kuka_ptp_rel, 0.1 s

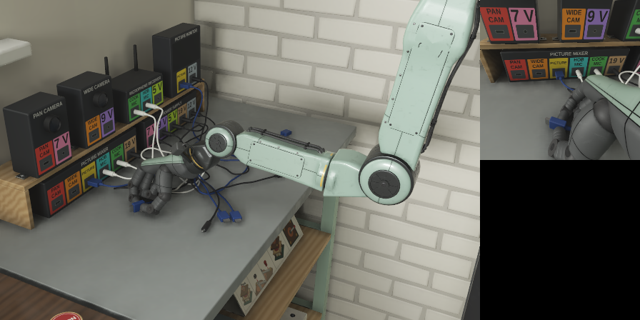R joints -2 1 95 11 -48 34, 636 98 -1, 22 51 -83, 92 -40 0, 0, tips 22 41 129, 25 67 131, 8 53 81, -14 50 71. Torso joints 693. Base. Camera -47 1004 707, 39 -80 -46, -90 -45 2

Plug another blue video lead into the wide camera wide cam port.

PTP_REL {A1 0.03, A2 -0.02, A3 0.16, A4 0.01, A5 -0.13, A6 0.00}
SET_thumb({thumb_x 1.1, thumb_y 5.8, thumb_z -3.5})
SET_index({index_x 1.2, index_y -5.1, index_z -3.2})
SET_ring({ring_x 0.0, ring_y 0.0, ring_z 1.1})
